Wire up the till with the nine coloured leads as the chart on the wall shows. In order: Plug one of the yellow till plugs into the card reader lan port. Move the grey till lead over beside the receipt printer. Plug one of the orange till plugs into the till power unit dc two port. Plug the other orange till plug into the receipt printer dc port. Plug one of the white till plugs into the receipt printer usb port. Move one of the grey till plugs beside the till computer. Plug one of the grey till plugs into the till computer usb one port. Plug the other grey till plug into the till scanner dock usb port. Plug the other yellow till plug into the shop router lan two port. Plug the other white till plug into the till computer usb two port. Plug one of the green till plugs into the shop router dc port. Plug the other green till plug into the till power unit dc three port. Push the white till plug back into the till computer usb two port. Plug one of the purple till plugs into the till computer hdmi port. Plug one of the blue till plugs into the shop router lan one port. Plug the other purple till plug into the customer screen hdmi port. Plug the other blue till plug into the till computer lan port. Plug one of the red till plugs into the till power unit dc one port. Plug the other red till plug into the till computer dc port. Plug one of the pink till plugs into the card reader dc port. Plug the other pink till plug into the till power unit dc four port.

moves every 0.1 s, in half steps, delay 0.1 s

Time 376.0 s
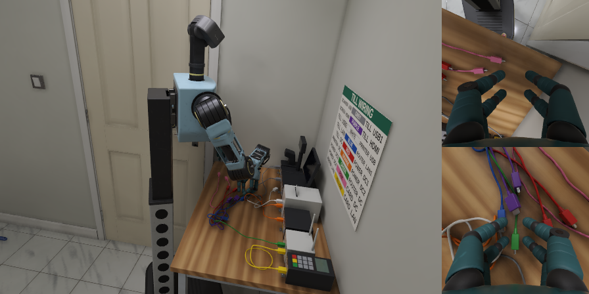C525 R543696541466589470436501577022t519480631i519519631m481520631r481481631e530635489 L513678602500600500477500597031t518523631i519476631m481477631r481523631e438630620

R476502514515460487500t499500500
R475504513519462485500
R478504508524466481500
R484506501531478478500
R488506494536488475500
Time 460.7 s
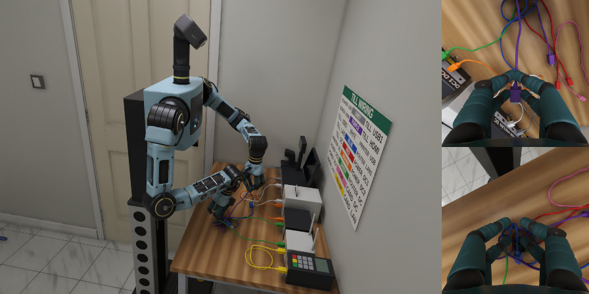C525 R508690488475595517556500583014t519485631i519515631m481515631r481485631e459641435 L547671513500600500425500566000t518503630i519494632m481485631r481515631e532618588

hold
hold
hold
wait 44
R499500503t500506500i500495500m500495500r500505500
hold
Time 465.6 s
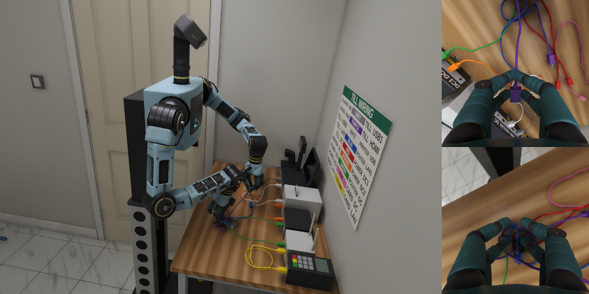C525 R508690488475595517556500583014t519485631i519515631m481515631r481485631e459642435 L547671513500600500425500566000t518503630i519494632m481485631r481515631e532618588

R499500503t500506500i500495500m500495500r500505500
Rt500506500i500495500m500495500r500505500
Rt500506500i500495500m500495500r500505500
Rt500506500i500495500m500495500r500505500
Rt500506500i500495500m500494500r500506500
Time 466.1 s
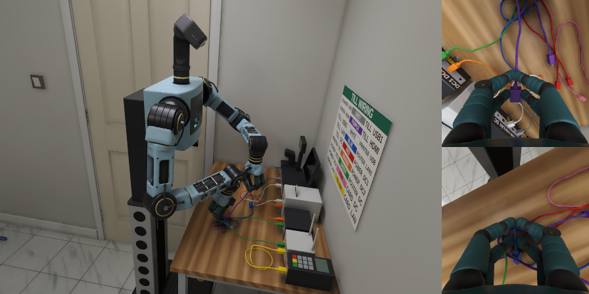C525 R509690489475595517556500583000t519495632i519508631m481509632r481491632e460642435 L547671513500600500425500566000t518503630i519494632m481485631r481515631e532618588

R497498502499498498500t500505499i500494499m500493499r500507499
R486492507498488497500i500492499m500492499r500508499
R474484515497476492500t500507497i500492496m500491496r500509496
R466480518496458491500t500516492i500478488m500477487r500524487e503500498
R464478518495446489500t500525484i500464475m500463474r500537474
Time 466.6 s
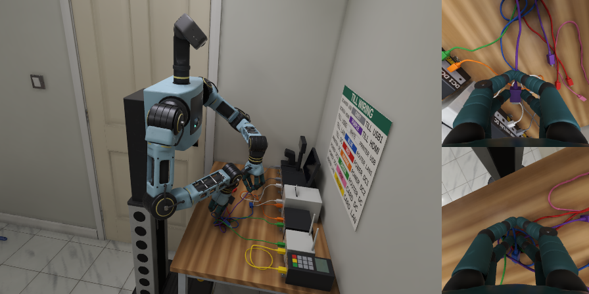C525 R506688490477597513547499588000t519497632i519508633m481508633r481492633e459641435 L547671513500600500425500566000t518503630i519494632m481485631r481515631e532618588

R469482514495438489500t500531477i500457464m500456462r500544462
R474484511496434488500i500457463r500544462
R477488506498432490500m500457463
R481490504500432490500m500459464r500541464
R484494501500432490500
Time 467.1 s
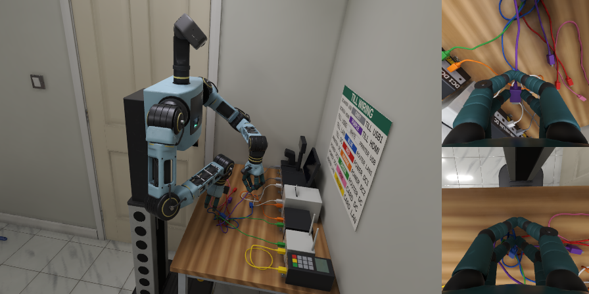C525 R501685492482598501507500600000t519499631i519508632m481505632r481495632e464641432 L547671513500600500425500566000t518503630i519494632m481485631r481515631e532618588

R488494501502432492500
R493498497501432494500
R497500495502432496500
R498500494502432496500
R500500493502432496500
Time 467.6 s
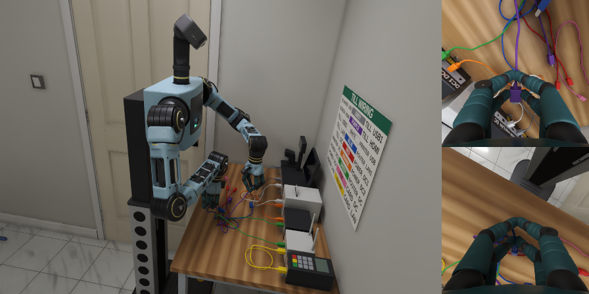C525 R500684492488599495459500591000t519499631i519508632m481505632r481495632e470638427 L547671513500600500425500566000t518503630i519494632m481485631r481515631e532618588

R498500494502434496500
R498500494502440496500
R498500497503458498500
hold
R499500498
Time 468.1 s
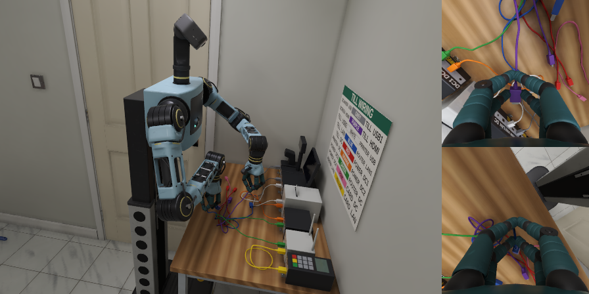C525 R500685490493600493426500567000t519499631i519508632m481505632r481495632e475636424 L547671513500600500425500566000t518503630i519494632m481485631r481515631e532618588

hold
hold
hold
hold
hold
